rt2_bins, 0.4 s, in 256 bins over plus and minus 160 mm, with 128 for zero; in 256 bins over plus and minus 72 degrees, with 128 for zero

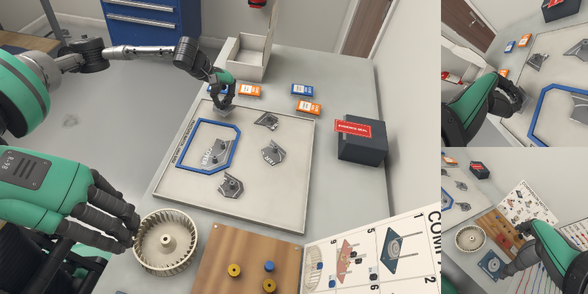R 426 -19 316, 0 -1 -100, 97 25 0, 96, tips 15 -12 123, 21 106 124, 4 106 125, -13 107 122, -28 104 102. L 456 537 64, 0 0 -100, -65 -76 0, 7, tips 15 -34 124, 24 -55 125, 6 -56 126, -10 -41 61, -22 -40 55. Base. Camera 631 -144 653, -17 64 -75, 96 27 2

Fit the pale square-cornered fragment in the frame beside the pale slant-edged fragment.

0 128 128 128 128 128 128 0 128 128 128 128 128 128 128 128 128 128 128 128 128 128 128 129 73 135 128 127 90 255 128 128 128 128 128 128 128 128 128 128 128 128 128 128 128 128 128 128
